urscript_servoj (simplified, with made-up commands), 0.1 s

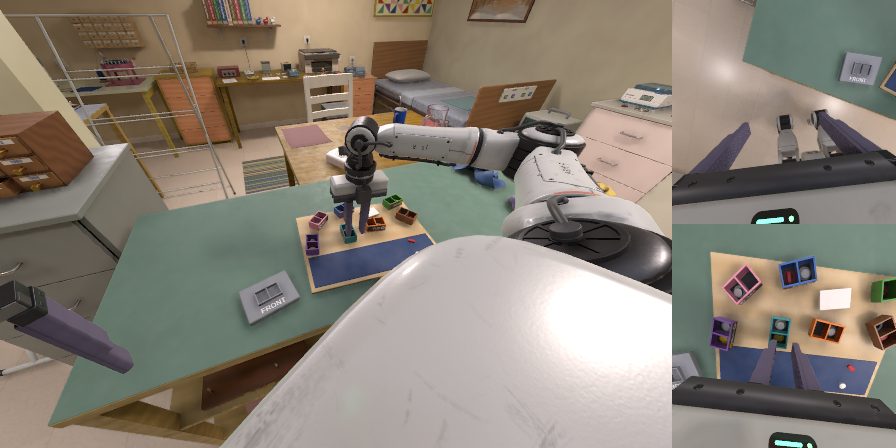R joints 55 82 -58 110 -95 90 61, 380 -428 59, 0 0 -100, -57 -82 0, 28. L joints 108 34 -82 116 -69 99 -95, 350 106 225, 0 0 -100, 0 -100 0, 128. Torso joints 321. Base. Head -48 43. Camera 126 -62 495, 48 -54 -68, -75 -66 0
right: servoj([0.9666, 1.4374, -1.0070, 1.9272, -1.6514, 1.5640, 1.0701])
right: rq_move(200)
left: servoj([1.8773, 0.5947, -1.4343, 2.0267, -1.2022, 1.7278, -1.6621])
left: rq_move(0)
set_torso([0.321])
set_base([0.000, 0.000, 0.0000])
set_head([-0.8438, 0.7540])

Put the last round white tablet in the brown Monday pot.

right: servoj([0.9154, 1.6114, -1.0199, 2.0265, -1.5917, 1.4678, 0.9990])
set_head([-0.8426, 0.7539])
